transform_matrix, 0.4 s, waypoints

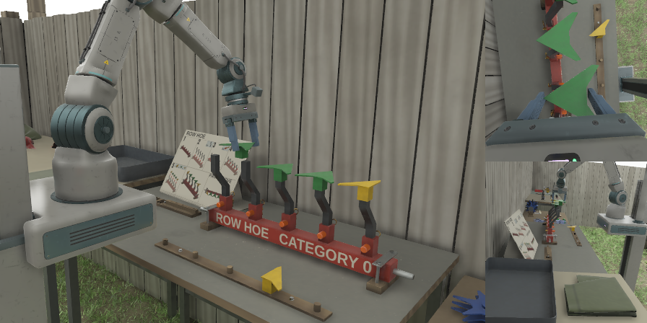R 515 -119 320, 2 -26 -97, -100 0 -2, 84. Base. Camera -465 -929 552, 75 63 -22, 65 -76 2
matrix: -0.006 -1.000 0.017 0.515 -0.965 0.001 -0.261 -0.119 0.261 -0.018 -0.965 0.320; gripper: 0.084
base: 0.000 0.000 0.000

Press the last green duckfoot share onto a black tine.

matrix: 0.011 -1.000 0.022 0.537 -0.965 -0.017 -0.261 -0.117 0.261 -0.018 -0.965 0.311; gripper: 0.074
